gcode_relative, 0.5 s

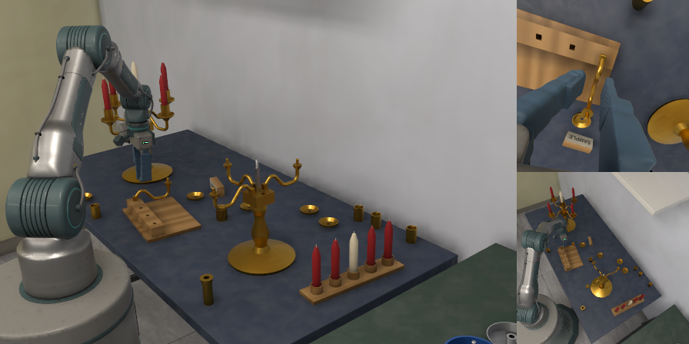R 477 437 116, -5 1 -100, 20 98 0, 26. Base. Camera -338 -1149 841, 58 72 -39, 77 -64 -5

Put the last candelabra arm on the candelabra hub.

G91 G1 X-6.9 Y-0.8 Z-42.8
